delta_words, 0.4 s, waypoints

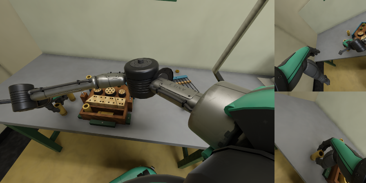R -345 440 288, -4 100 1, -24 -2 97, 23, tips 15 30 124, 23 68 125, 6 67 125, -10 43 56, -22 42 51. L -464 108 90, 0 100 0, 32 0 -95, 96, tips 15 12 123, 21 -106 124, 4 -106 125, -13 -107 122, -28 -104 102. Base. Head -28 43. Camera 504, 3 74 67, 100 -4 0

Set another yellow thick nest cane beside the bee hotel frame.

R right 0 open 2t500499500i500502500m500502500r500500500l500500500 L right 0 B500500500
